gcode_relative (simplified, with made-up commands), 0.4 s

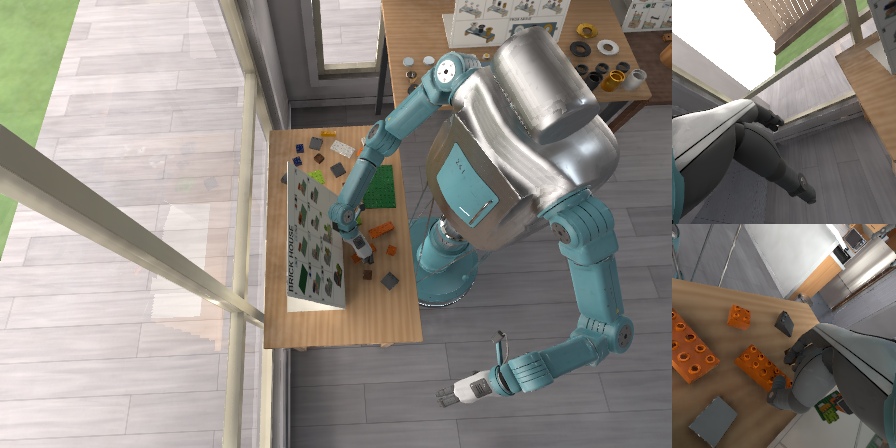R 408 -49 31, 0 0 -100, -14 99 0, 12, tips 17 28 107, 17 66 108, 6 44 74. L 400 439 282, 0 0 -100, -100 0 0, 96, tips 15 12 123, 21 -106 124, 4 -106 125. Base. Camera 648 279 1332, -15 -34 -93, -89 45 -2

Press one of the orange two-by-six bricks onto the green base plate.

T1 G91 G1 X-6.0 Y-2.4 Z-15.2 A0.0 B0.0 C0.0 S12.6
